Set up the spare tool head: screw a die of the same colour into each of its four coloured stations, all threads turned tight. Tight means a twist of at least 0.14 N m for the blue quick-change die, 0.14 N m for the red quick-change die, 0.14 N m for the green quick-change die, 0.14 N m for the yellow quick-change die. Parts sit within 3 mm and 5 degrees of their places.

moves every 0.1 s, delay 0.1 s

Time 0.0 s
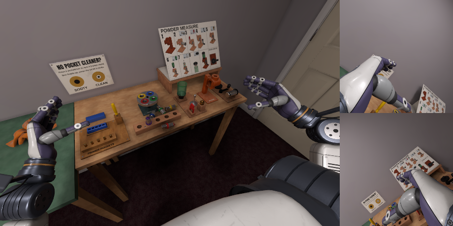C546 R569566343403506522520472594096t515488623i521606624m504606625r487607622l472604602e598620244 L428569322553491584580537453096t515512623i521394624m504394625r487393622l472396602e428633205 E473546

hold
R500498500 L500498500
R500491500e500491500 L500491500e500491500
R500483500e500482500 L500482500e500482500
R500475500e501476500 L500475500e500476501
R500471500e503475502 L500472500e499477504
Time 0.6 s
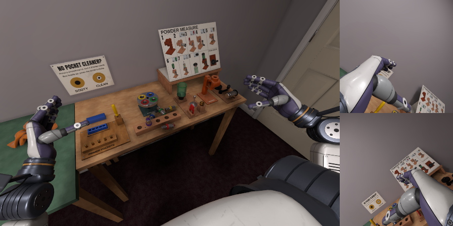C546 R569566343403506522520472594096t515488623i521606624m504606625r487607622l472604602e598619244 L428569322553491584580536453096t515512623i521394624m504394625r487393622l472396602e428633205 E473546

R500474500e502476501 L500474500e500478502
R500477500e501477500 L500476500e500478501
R500479500e499478499 L500479500e500478499
R500478500e499478500 L500479500e500477499
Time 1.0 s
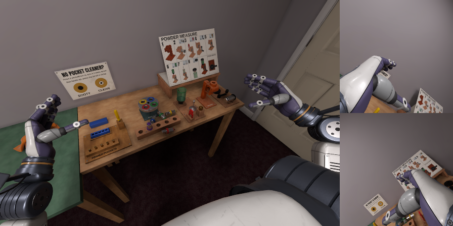C546 R569564343403506522519472594096t515488623i521606624m504606625r487607622l472604602e599619245 L428567322553491584580536453096t515512623i521394624m504394625r487393622l472396602e428633206 E473546

R500482500e497479499 L500482500e501477496
R500489500e496485498 L500489500e501482495
hold
hold
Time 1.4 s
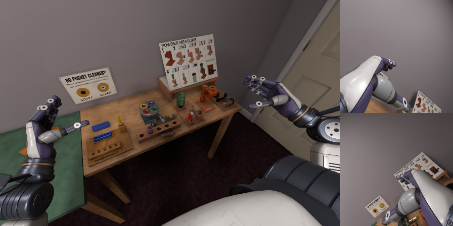C546 R569566343403506522520472594096t515488623i521606624m504606625r487607622l472604602e598619244 L428569322553491584580537453096t515512623i521394624m504394625r487393622l472396602e428633205 E473546

hold
hold
hold
B500499499
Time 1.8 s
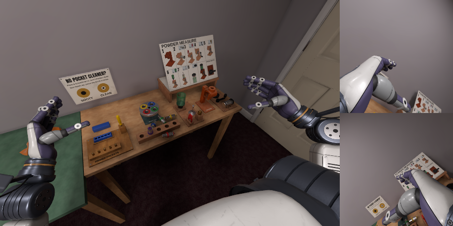C546 R569566343403506522520472594096t515488623i521606624m504606625r487607622l472604602e598620244 L428569322553491584580536453096t515512623i521394624m504394625r487393622l472396602e428633205 E473546

B500496493
B500491482
B500485469
B501478457
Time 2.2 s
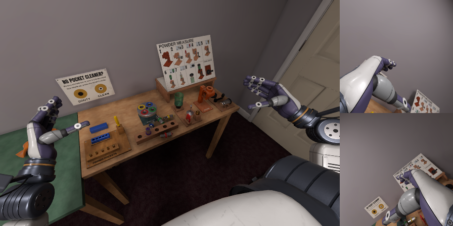C546 R569566343403506522519472594096t515488623i521606624m504606625r487607622l472604602e599620245 L428569322553491584580536453096t515512623i521394624m504394625r487393622l472396602e429633205 E473546

B502473447
B503468439
B504464431
B507462427
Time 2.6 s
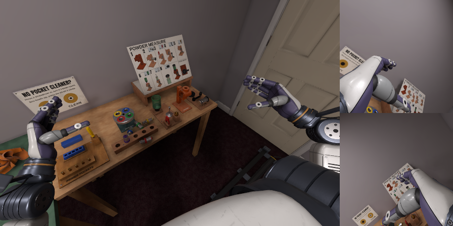C546 R569566343403506522520472594096t515488623i521606624m504606625r487607622l472604602e598619244 L428569322553491584580536453096t515512623i521394624m504394625r487393622l472396602e428633205 E473546

B510462425
B511461423
B513463425
B516466429
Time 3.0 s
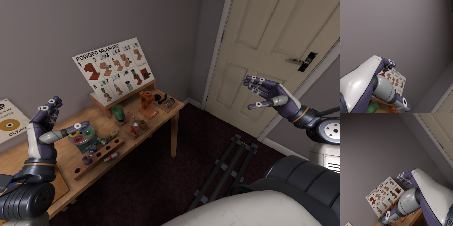C546 R569566343403506522520472594096t515488623i521606624m504606625r487607622l472604602e598619244 L428569322553491584580536453096t515512623i521394624m504394625r487393622l472396602e428633205 E473546

B516470435
B515474442
B513479451
B511484461
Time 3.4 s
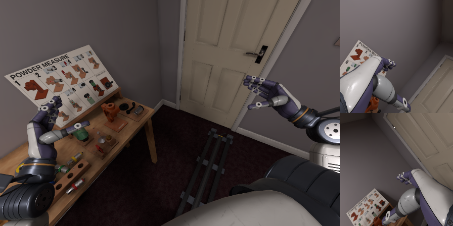C546 R569566343403506522520473594096t515488623i521606624m504606625r487607622l472604602e598619244 L428569322553491584580536453096t515512623i521394624m504394625r487393622l472396602e428633205 E473546

B508489473
B505494485
hold
hold
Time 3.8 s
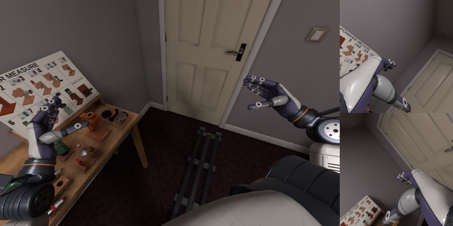C546 R569566343403506522520473594096t515488623i521606624m504606625r487607622l472604602e597619244 L428569322553491584580537453096t515512623i521394624m504394625r487393622l472396602e428633205 E473546

hold
hold
hold
hold
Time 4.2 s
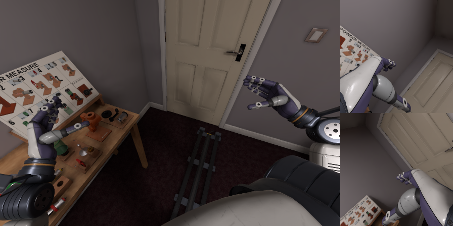C546 R569566343403506522520472594096t515488623i521606624m504606625r487607622l472604602e598619245 L428569322553491584580537453096t515512623i521394624m504394625r487393622l472396602e428633205 E473546

hold
hold
hold
hold
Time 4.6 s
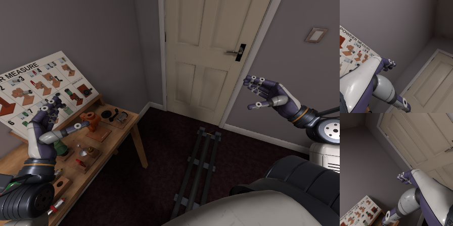C546 R569566343403506522520472594096t515488623i521606624m504606625r487607622l472604602e598619244 L428569322553491584580536453096t515512623i521394624m504394625r487393622l472396602e428633205 E473546

hold
E506500
E525500
E554501
E587501
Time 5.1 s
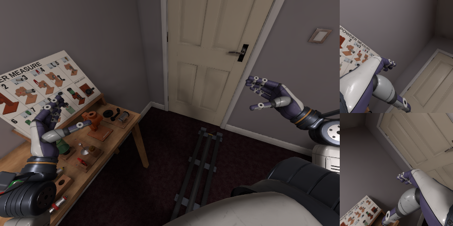C546 R572566341403506525522472593096t515488623i521606624m504606625r487607622l472604602e598619241 L431569324556491583579536451096t515512623i521394624m504394625r487393622l472396602e427633207 E475546

E616502
E637502
E647502
E645502
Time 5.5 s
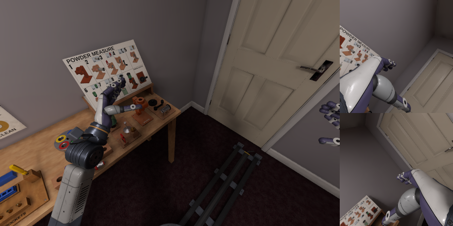C546 R612566301423506564560472575096t515488623i521606624m504606625r487607622l472604602e593619200 L477569346586491551550536422096t515512623i521394624m504394625r487393622l472396602e424633242 E500546

E631501
E607501
E573501
hold
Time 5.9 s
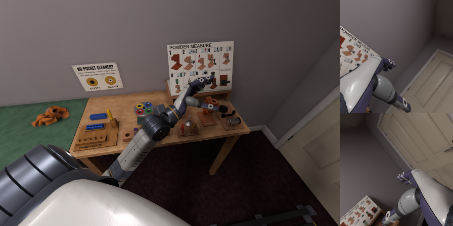C546 R631566229471506596592472529096t515488623i521606624m504606625r487607622l472604602e560619155 L544569341600491495499536407096t515512623i521394624m504394625r487393622l472396602e442633284 E534547

hold
hold
hold
hold
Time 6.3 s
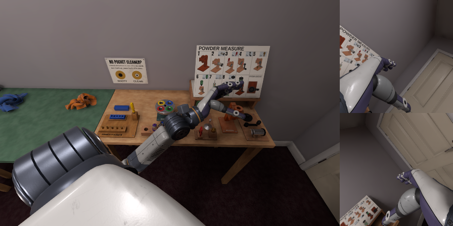C547 R630566212484506599595472517096t515488623i521606624m504606625r487607622l472604602e549619148 L558569335598491482486536408096t515512623i521394624m504394625r487393622l472396602e450633291 E542547

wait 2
R497502507500498498500 L494502504500499504500
R493504516500495495500 L487504509500499509500
R488508530500491491500 L476507516501498515500
R484511541499489488500 L467510522501498521500
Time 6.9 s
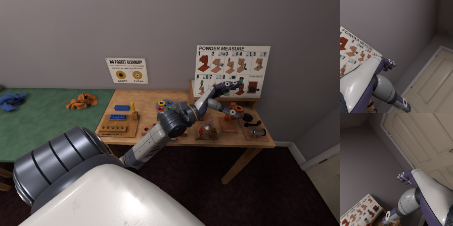C546 R628567216481506598593468520096t515488623i521606624m504606625r487607622l472604602e549620150 L555570337598499482484535408096t515512623i521394624m504394625r487393622l472396602e447632294 E542547

R479513552499486485500 L458513528502498527500
R476515557499484483500 L452515531503498529500
R475516561499483482500 L448516533505499530500
R475516561499483482500 L448518533506501530500
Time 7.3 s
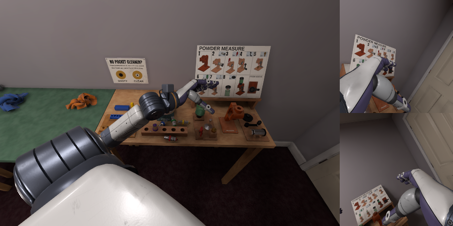C547 R619573236463513592578451538096t515488623i521606624m504606625r487607622l472604602e554626159 L538577348593534486475531408096t515512623i521394624m504394625r487393622l472396602e425618309 E542547

R475515560499484482500 L450518532508503528500
R475515560498484481500 L451518531510504526500
R475515561498484481500 L450519530512505523500e469461489
R475515561498484481500 L450520530513506521500e480481483
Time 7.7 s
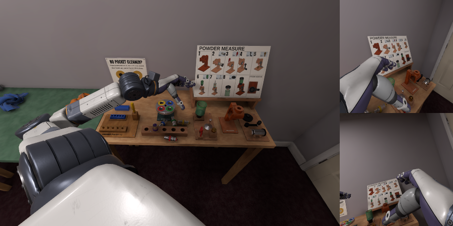C547 R608579260448526582553434554096t515488623i521606624m504606625r487607622l472604602e563630171 L517586361573568489460529413096t515512623i521394624m504394625r487393622l472396602e400588316 E542547

R474515561497484481500 L448522530514508519500e486492481
R474515560497485482500 L448522529514510518500e489497482
R474515561496485482500 L447522528514511517500
R473514561496485481500 L447522527514512516500
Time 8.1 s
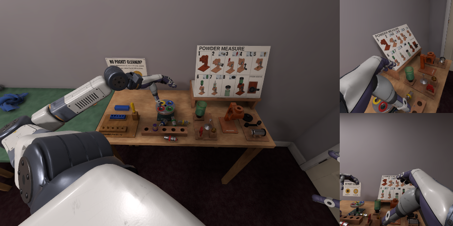C547 R597586283440542568521427565096t515488623i521606624m504606625r487607622l472604602e575630185 L496595372552585496442531424096t515512623i521394624m504394625r487393622l472396602e393583309 E542547

R473514561496486481500 L446523526515513516500
R473515562496486481500 L446523526515513515500
R472514562496486481500 L451520524513512513500
R472514562495486480500 L458517521511510512500
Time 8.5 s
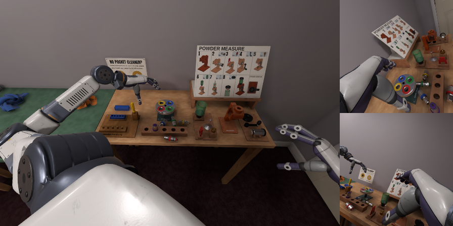C546 R586592307441561553488429569096t515488623i521606624m504606625r487607622l472604602e587626203 L474604383534594506425531442096t515512623i521394624m504394625r487393622l472396602e392585304 E542547

R471514562495486480500 L469513515509508509500e499499499
R471514561495487480500e519468558 L478509510506506506500
R470513561495487479500e523458555 L488505505503503503500
R471513560494488479500e524449554
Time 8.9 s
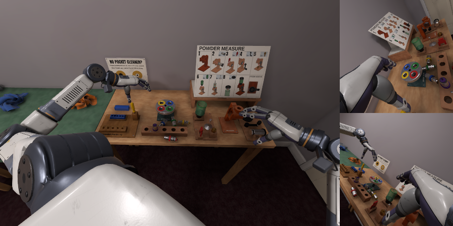C547 R574599331452579537456442568096t515488623i521606624m504606625r487607622l472604602e595616226 L462609389525596513416528453096t515512623i521394624m504394625r487393622l472396602e392586303 E542547

R473512556495489481500e511451555
R477511549495491483500
R482508537497494487500
R487505525498496491500
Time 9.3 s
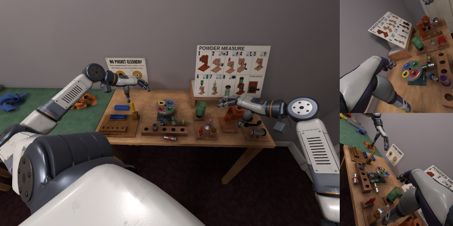C547 R564604351469592524433461563096t515488623i521606624m504606625r487607622l472604602e599598248 L461609389524596513416527453096t515512623i521394624m504394625r487393622l472396602e391586303 E542547

R493503512499498495500
R498500504
hold
hold
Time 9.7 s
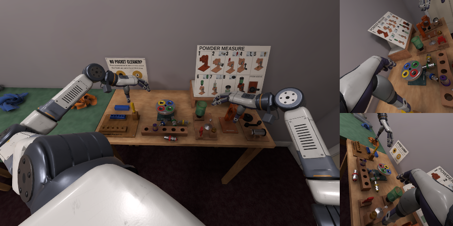C546 R562605356474594522429466562096t515488623i521606624m504606625r487607622l472604602e596592255 L461609389524596513416528453096t515512623i521394624m504394625r487393622l472396602e392586303 E542547

hold
L503500502t500489501i500511501m500512500r500512500l500509505
L506499504
L505499503501501500500t500487501i500513501m500512500r500511500l501509504
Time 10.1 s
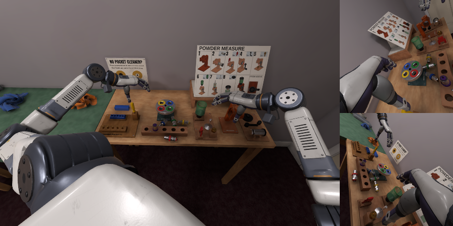C546 R562605356474594522429466562096t515488623i521606624m504606625r487607622l472604602e596592255 L462609389524596513416528453091t515506624i521401626m504400625r488400622l472400605e392586303 E542547

L503499502t500488500i500511500m500512500r500512500l501509503
L500500500500500500500t500488500i500511500m500512500r500512500l500508502
Lt500488500i500510500m500512500r500512500l500517502
Lt500489500i500511500m500512500r500512500l500514501
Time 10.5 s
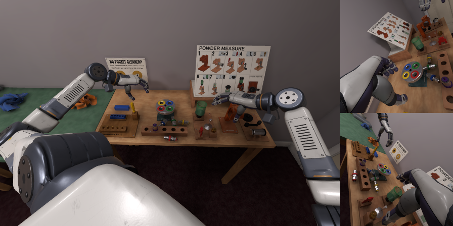C547 R562605356474594522429466562096t515488623i521606624m504606625r487607622l472604602e596592255 L463609390524596513416528454061t515492624i521415626m504415625r488415622l472412609e392585305 E542547

Li500507500l500508500
Lt500501501i499497501m500513495r500510498l500504500
Lt500515501i497487501m501523482r500519489l502514497
Lt500522500i495476499m502530462r502535466l506532483
